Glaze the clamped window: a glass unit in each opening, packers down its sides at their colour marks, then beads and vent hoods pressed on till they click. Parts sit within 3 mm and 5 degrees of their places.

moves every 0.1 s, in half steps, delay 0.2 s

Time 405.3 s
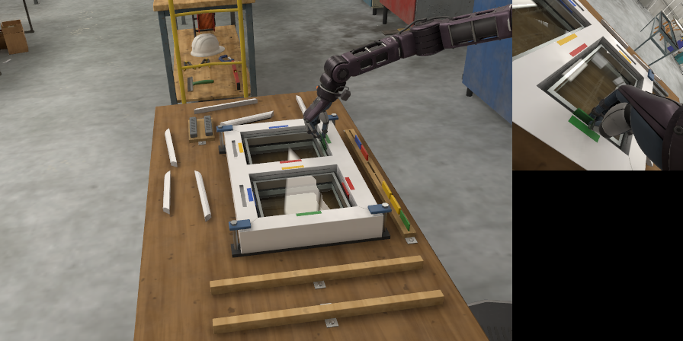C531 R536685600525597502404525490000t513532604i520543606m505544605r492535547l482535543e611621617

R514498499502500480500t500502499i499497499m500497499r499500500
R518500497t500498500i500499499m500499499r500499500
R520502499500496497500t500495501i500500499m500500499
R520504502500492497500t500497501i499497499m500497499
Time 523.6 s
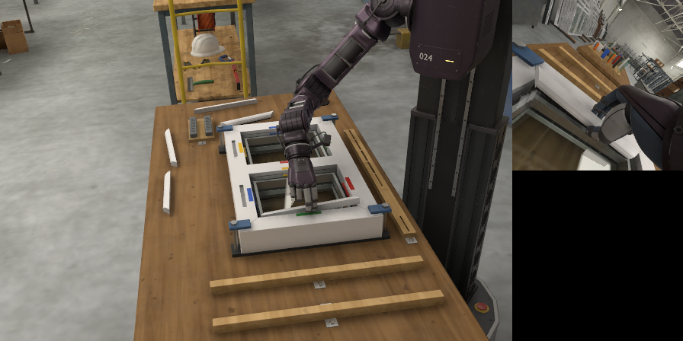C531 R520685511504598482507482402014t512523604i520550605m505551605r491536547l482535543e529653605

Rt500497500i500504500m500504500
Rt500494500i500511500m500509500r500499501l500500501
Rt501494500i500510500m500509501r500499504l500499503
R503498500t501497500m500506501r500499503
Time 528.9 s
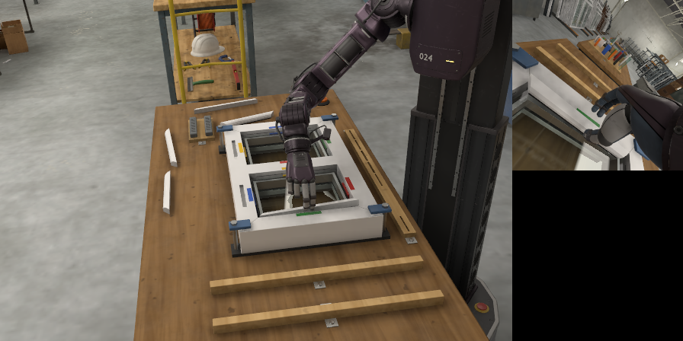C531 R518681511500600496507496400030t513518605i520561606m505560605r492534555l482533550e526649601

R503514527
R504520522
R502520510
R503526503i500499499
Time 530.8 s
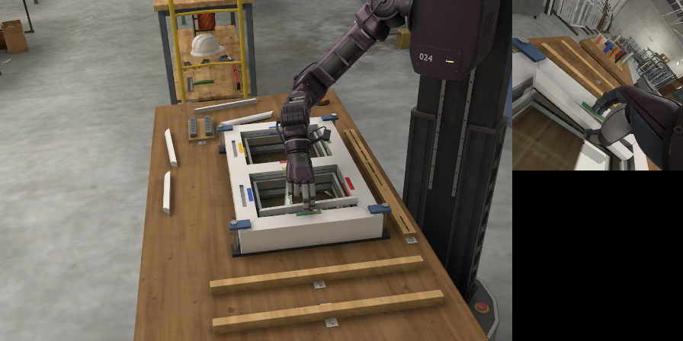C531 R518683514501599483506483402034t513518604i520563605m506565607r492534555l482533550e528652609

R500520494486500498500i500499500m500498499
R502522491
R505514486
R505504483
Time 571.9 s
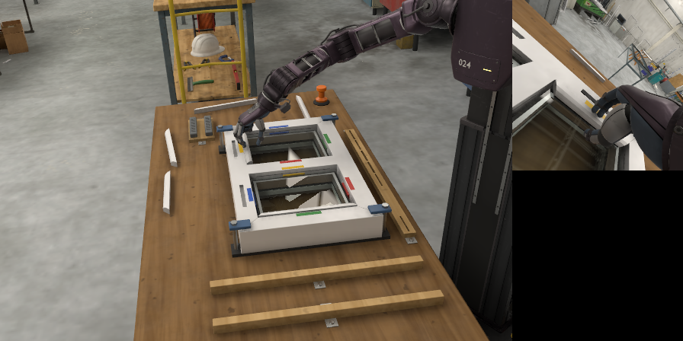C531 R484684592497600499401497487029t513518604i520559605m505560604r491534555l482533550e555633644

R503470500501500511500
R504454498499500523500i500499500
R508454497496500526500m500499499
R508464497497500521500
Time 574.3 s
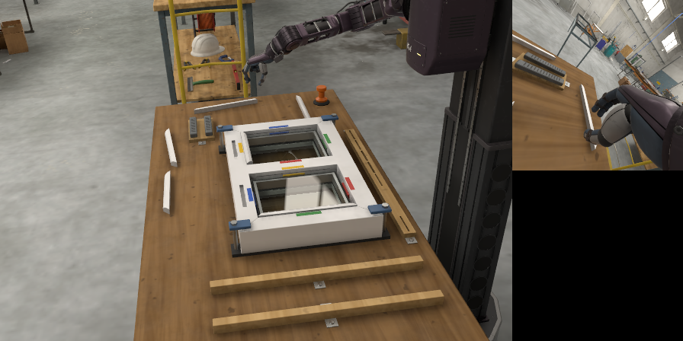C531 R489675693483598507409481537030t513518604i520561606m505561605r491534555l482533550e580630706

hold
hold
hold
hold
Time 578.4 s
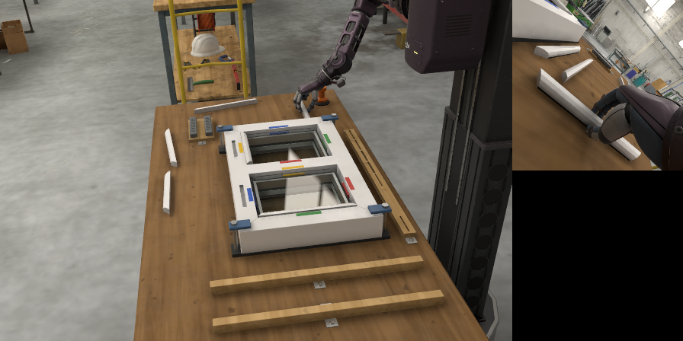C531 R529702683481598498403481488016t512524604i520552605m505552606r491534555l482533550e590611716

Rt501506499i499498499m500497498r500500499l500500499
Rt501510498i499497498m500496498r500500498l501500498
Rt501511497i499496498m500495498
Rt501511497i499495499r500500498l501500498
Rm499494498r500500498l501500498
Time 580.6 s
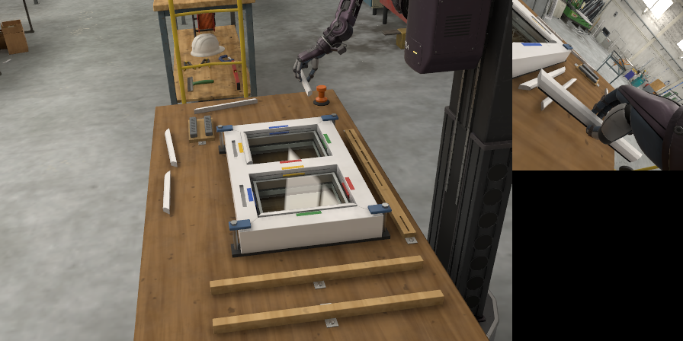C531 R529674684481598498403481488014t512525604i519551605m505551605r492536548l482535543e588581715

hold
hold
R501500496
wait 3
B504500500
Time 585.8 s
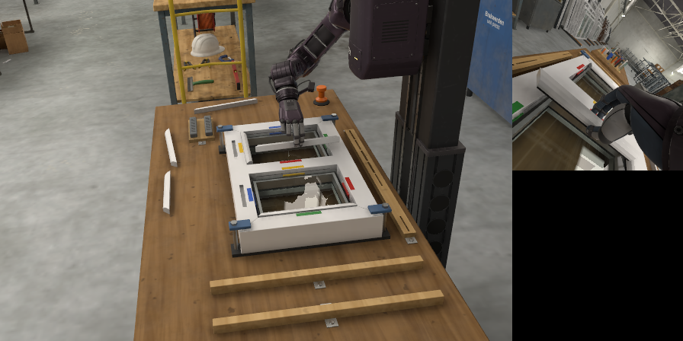C531 R517679581502598481512481403014t512525604i520551605m505551605r492537547l482535542e528654674

R482522457504498490500
R481524467502498491500
R480518480
R481508488
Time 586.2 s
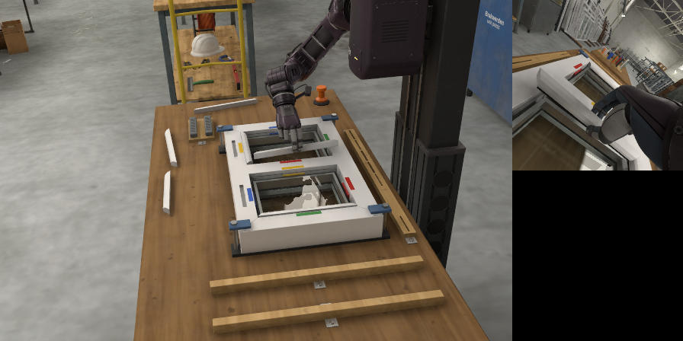C531 R514682575508598483512482402014t512525604i520551605m505551605r492537547l482535542e524657667

R481502494
R484500494500500503500
R491502495500500506500
R497504497499500510500
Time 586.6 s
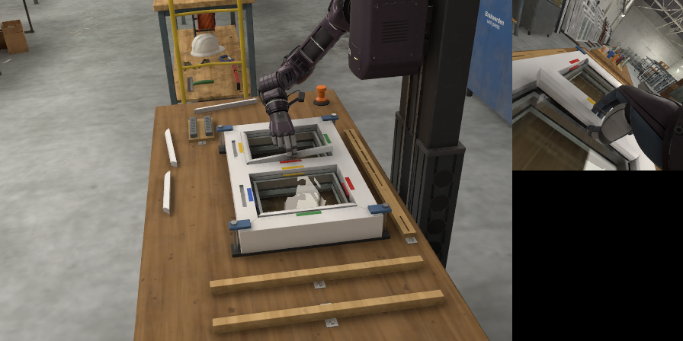C531 R510684573509598483512482402014t512525604i520551605m505551605r492537547l482535542e522657665

R499506499498500511500
R499506499499502510500
R498506496499504507500
R498504493
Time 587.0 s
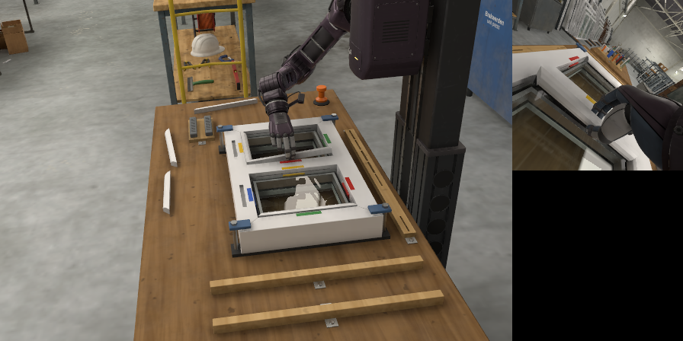C531 R510685573503598482513482403014t513525604i520551605m505551605r492537547l482535542e524657665

R499502492500502503500t499511497
R499502492
hold
R498502493t499511497m500497499
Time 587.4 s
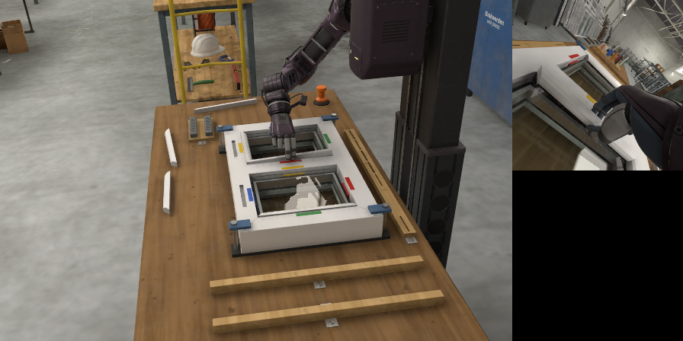C531 R510685572500598482512482402014t513524604i520550605m505550605r492537547l482535542e524658664

hold
hold
hold
R500500497
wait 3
Rt499507498i499498499m500498499
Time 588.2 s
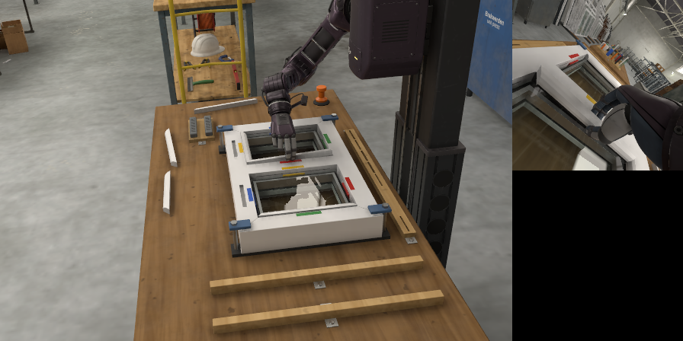C531 R510685572500598482512482402014t513523604i520550605m506550605r492537547l482535542e524658664

Rt500501500i500499500m500499500
Rt500498500i500502500m500502500
Rt500496500i500504500m500504500
Rt500494500i500508500m500510500r500499501l500500501
Rt499495500i500508500r500500503l501498502
Rt500499500r500499504l500499504
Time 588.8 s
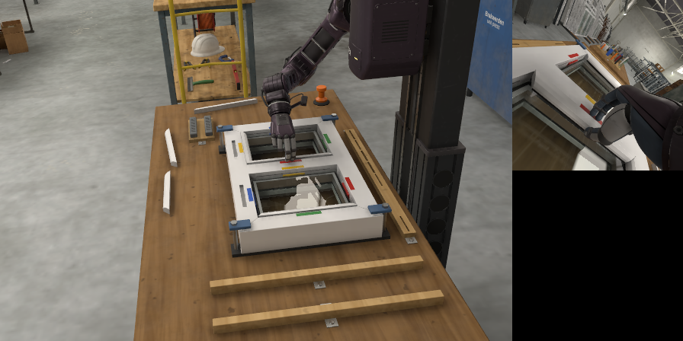C531 R510685572500598482512482402026t513518604i520556605m506557605r492536547l482535543e524658664

Ri500503501r500497504l500499503
R500498497506500500500t500501500r500498504
R500492494513500501500r500499504l500500503
R500484494521500500500
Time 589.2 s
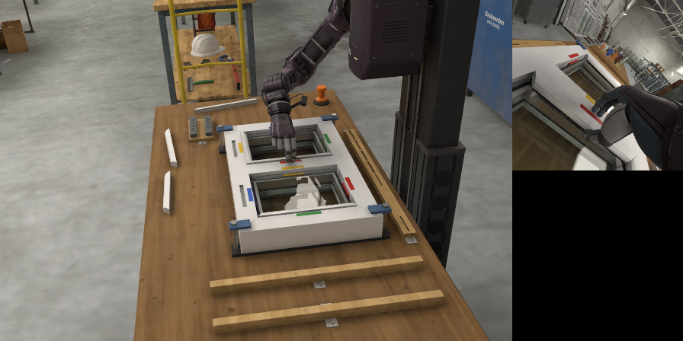C531 R510685572500599483512483402030t513518604i520561605m506560605r492534552l482533546e524658664

R500480497526500501500e454478473
R502486507523500501500r500500501l501500502e451468489
R503496521513500501500e466464518
R503506530e486472533
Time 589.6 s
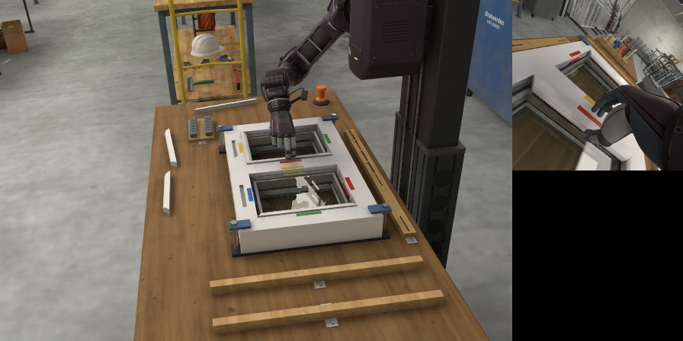C531 R510682573499600499512499401030t513518604i520561606m506560605r492534555l482533550e516654660

R503516521501500499500
R502522507
R501526499
R501532499
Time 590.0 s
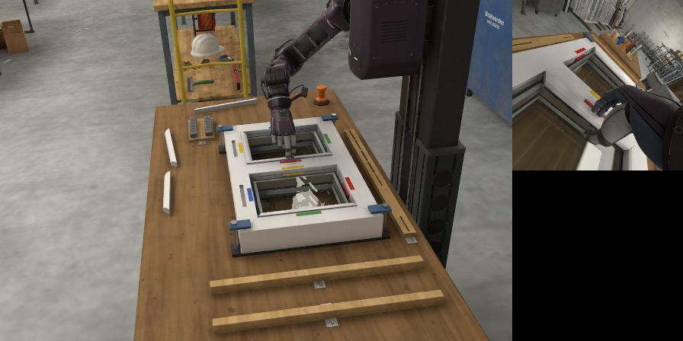C531 R510683576500600499512499401030t513518604i520560605m506560605r492534555l482533550e515651664

hold
Ri500503501m500503501
Ri500504502m500504502
Ri501505502
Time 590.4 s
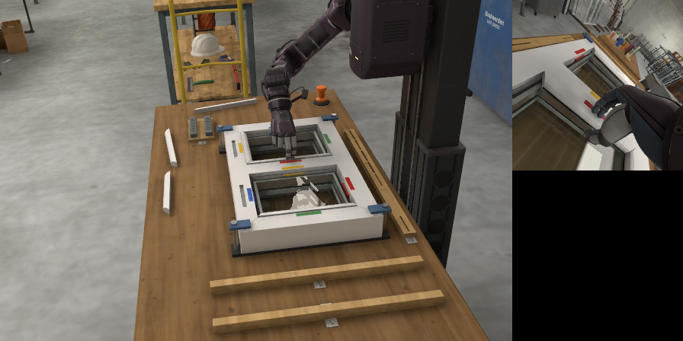C531 R510684576500600497512497401028t513518604i520558604m505558604r492534555l482533550e515651664

Rm500505502
Ri501506502
R499526504m500506503
R500508503510500501500i501507503
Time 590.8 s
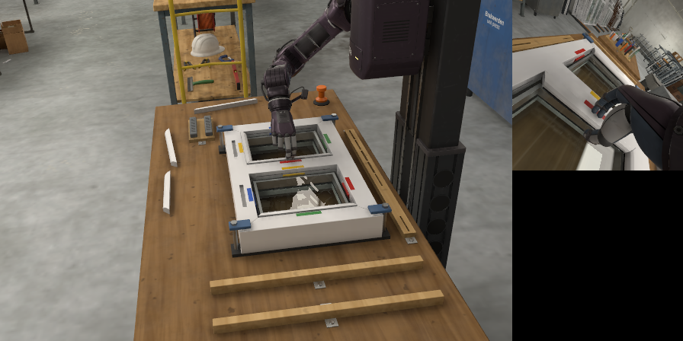C531 R510684576500600497512497401028t513518604i520558604m505558604r492534555l482533550e515651664

R499484501514500502500i501507503m500506503e474482487
R500460497524500503500i501506502m500505502e443458471
R501442493531500504500i500501500m500501500e422436455
R502454494526500504500i500497499m500497499e438444458
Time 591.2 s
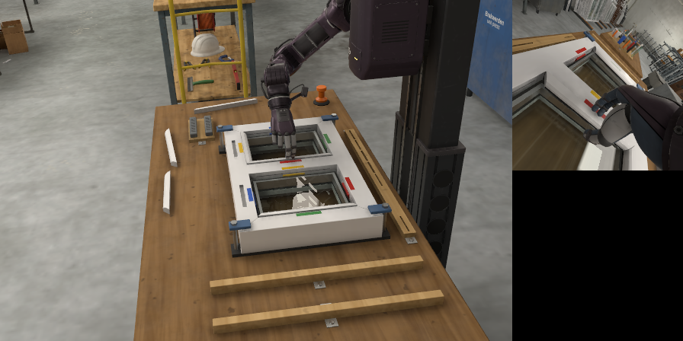C531 R510681577499600505512505401034t513518604i520565607m505564607r492534555l482533550e510648662

R501478496i500496499
Ri500497499m500497499
hold
hold
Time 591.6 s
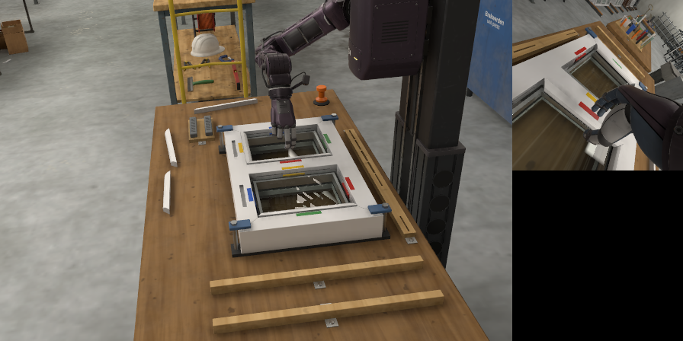C531 R510675577498599516512516402031t513518604i520561606m505561606r492534555l482533550e503641657

B500503500
B500514499
B501530499
B501544499
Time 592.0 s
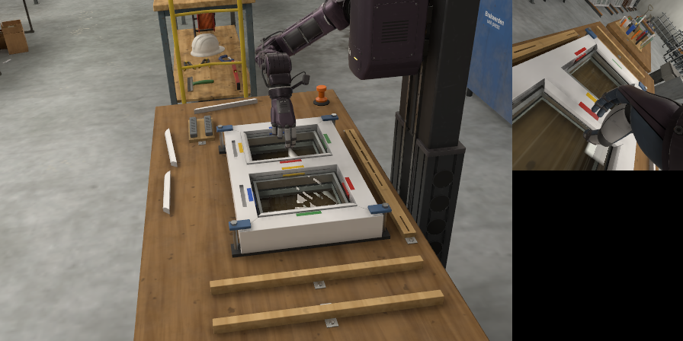C531 R510675576498599516512516402030t513518604i520560605m505561605r492534555l482533550e503641655

B501551499
B501547498
B501536499
R501500511 B500518499
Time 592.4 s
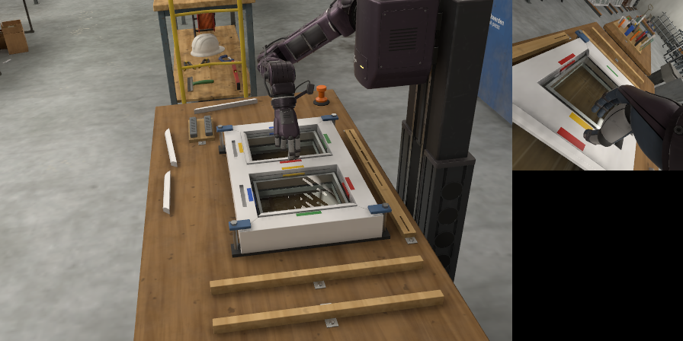C531 R512675555498599517511517402030t513518604i520560605m505561605r492534555l482533550e505641636

hold
hold
hold
hold
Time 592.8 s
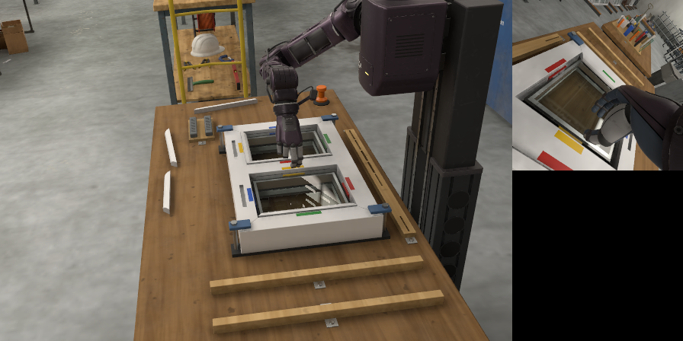C531 R513675553498599516511516402030t513518604i520560605m505561605r492534555l482533550e506641633

hold
hold
hold
hold
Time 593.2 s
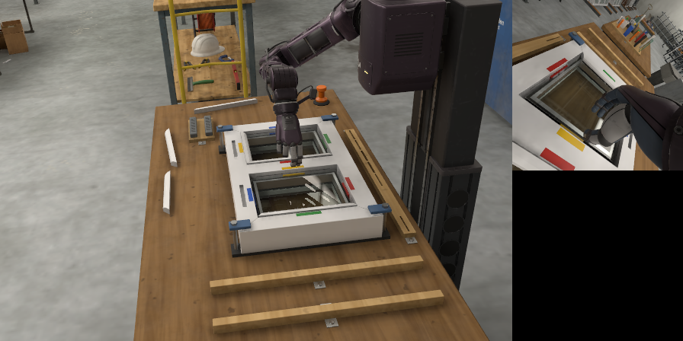C531 R513675552498599516511516402030t513518604i520560605m505561605r492534555l482533550e506641633

hold
hold
R490500529500518500500t500501500i500499500m500499500e501480538
R477500565500538500500t500504499i499497499m500497499l500500499e507458576
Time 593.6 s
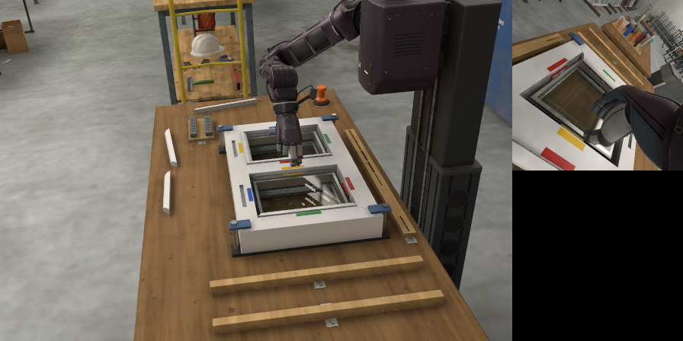C531 R513675552498599516511516402030t513518604i520560605m505561605r492534555l482533550e506641633

R464500601500556500500t499500500i500499500m500499500l500499500e518434615
R457500617500566500500t499500500e540436621
R454500627500572500500
R454500627500574500500
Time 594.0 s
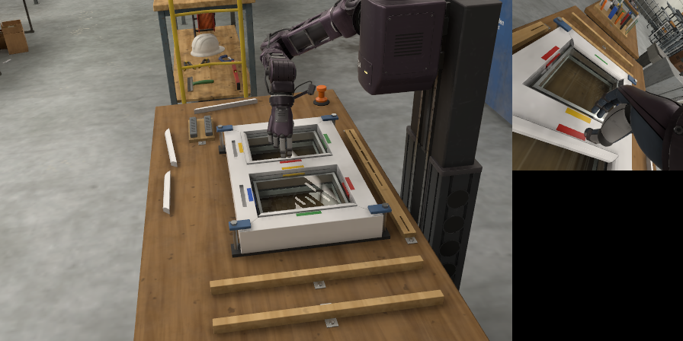C531 R506675570503599516478516404028t512519604i520559605m505559605r492534555l482532550e509630652

R455500626501574499500l500501500
R454500627501574499500
R452500629503574500500
R452500629501574501500
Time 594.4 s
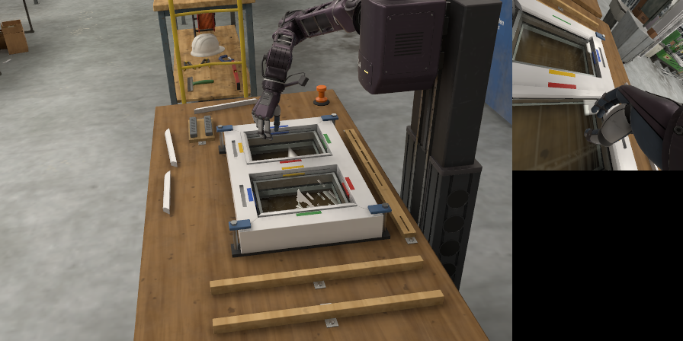C531 R496675598512599511429516431028t512519604i520559605m505559605r492534555l482533550e525622672

R452498629501572501500
R454500627501572501500
R454500627501572501500
R452500629500574500500
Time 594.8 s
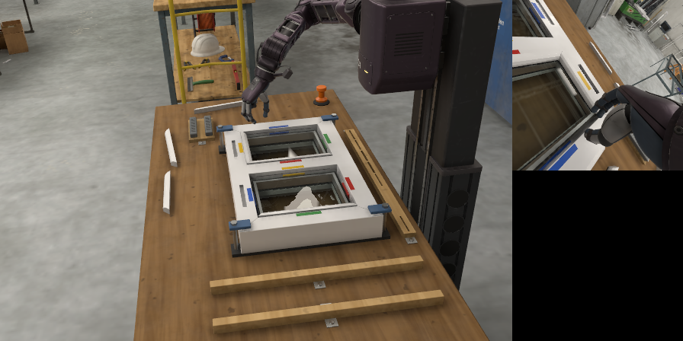C531 R488675621515599505407516468028t512519604i520559605m505559605r492534555l482533550e539612682

R454498630500574500500
R454498630500574500500
R454500627503572500500
R454500627503574500500
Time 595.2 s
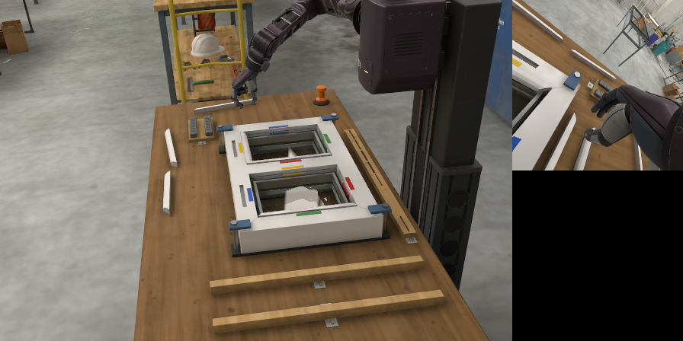C531 R479675647516599496403516517028t512519604i520559605m505559605r492534555l482533550e545606685

R454500627501574501500
R455500629501574501500
R454498627501572501500
R455502623501572499500
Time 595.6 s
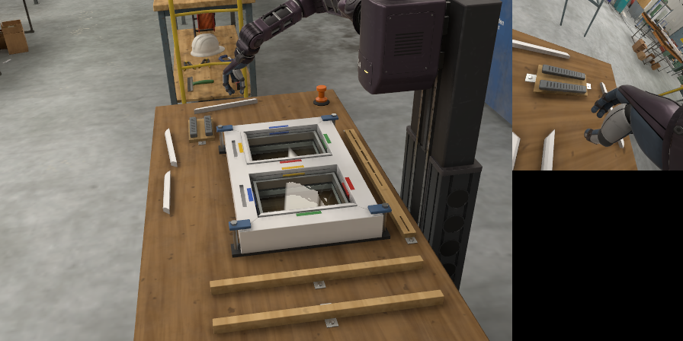C531 R469675673512599489424516563028t512519604i520559605m505559605r492534555l482533550e544607684

R456516619500570500500
R458538610500566500500e431542460
R472564574503544500500
R485580535503522500500
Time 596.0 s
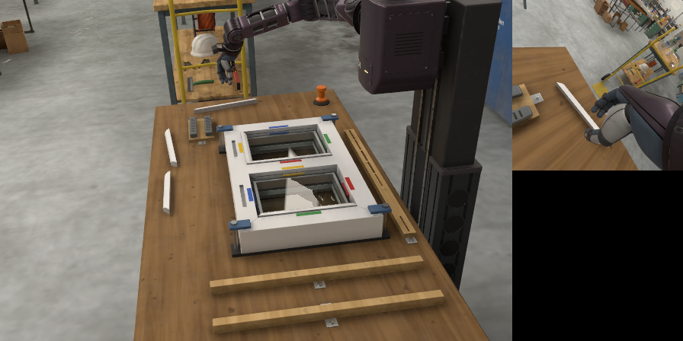C531 R461678697506598483462518591028t512519604i520559605m505559605r492534555l482533550e534614679

R498580506503506500500
R500566497
R501538496
hold
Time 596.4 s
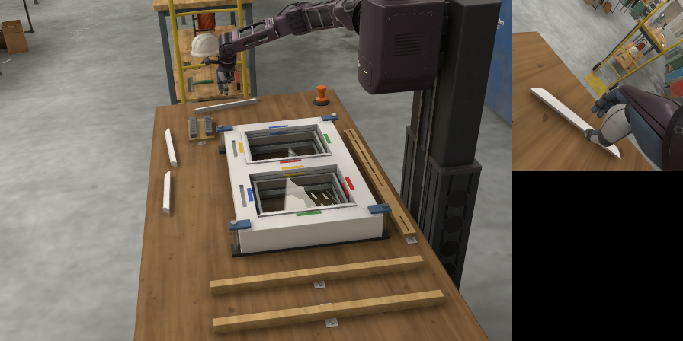C531 R459694702505599484471517594028t512519604i520559605m505559605r492534555l482533550e526622673

hold
hold
hold
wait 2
R501496499
